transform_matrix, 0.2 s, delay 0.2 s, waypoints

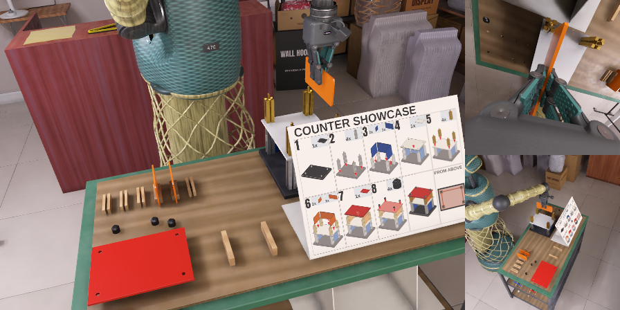R 670 129 1078, -2 0 -100, -15 -99 1, 3. Camera 1474 -425 1491, -78 29 -56, 39 92 -8
matrix: 0.988 -0.154 -0.023 0.670 -0.154 -0.988 -0.004 0.129 -0.022 0.008 -1.000 1.078; gripper: 0.003

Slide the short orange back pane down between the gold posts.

matrix: 0.987 -0.157 -0.016 0.673 -0.157 -0.988 0.000 0.140 -0.015 0.002 -1.000 1.068; gripper: 0.000
